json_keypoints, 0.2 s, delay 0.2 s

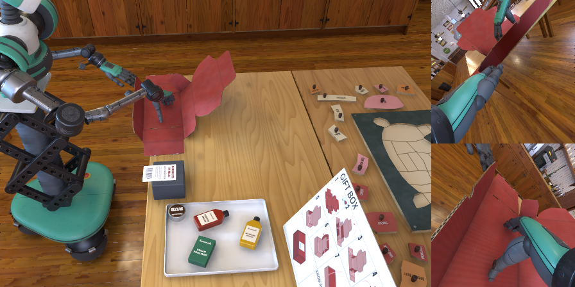R 563 -29 814, 15 2 -99, 13 99 4, 96, tips 14 -16 120, 21 106 124, 4 107 125, -13 107 121, -28 103 103. L 339 200 789, 16 -6 -99, -92 34 -17, 30, tips 55 -104 74, 27 -143 97, 4 -153 102, -18 -144 98, -40 -123 86. Base. Camera 715 -1466 1892, 4 75 -66, 100 -6 -1
{"right": {"points": [545.0, -31.2, 932.1, 555.9, -86.5, 811.3, 571.0, 28.4, 815.7], "thumb": [14.2, -16.3, 119.8], "index": [20.8, 106.1, 123.6], "middle": [3.9, 106.9, 125.4], "ring": [-12.8, 106.9, 121.3], "little": [-27.8, 102.7, 103.2]}, "left": {"points": [320.4, 207.2, 907.3, 316.5, 208.1, 784.9, 362.5, 191.1, 793.4], "thumb": [55.3, -103.6, 74.1], "index": [26.5, -143.0, 96.8], "middle": [4.4, -153.5, 102.1], "ring": [-18.0, -144.4, 97.8], "little": [-40.3, -122.7, 85.5]}, "base": [0.0, 0.0, 0.000]}

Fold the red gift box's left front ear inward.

{"right": {"points": [546.2, -29.3, 924.8, 555.5, -87.6, 805.3, 570.9, 27.4, 806.7], "thumb": [15.2, -16.3, 120.8], "middle": [3.9, 103.9, 126.9], "ring": [-12.8, 106.7, 121.3], "little": [-28.0, 104.4, 102.9]}, "left": {"points": [393.3, 218.7, 936.9, 375.4, 221.4, 815.7, 415.5, 192.4, 819.3], "thumb": [55.3, -103.6, 74.0], "ring": [-18.0, -144.5, 97.7]}, "base": [-0.1, 0.0, 0.000]}
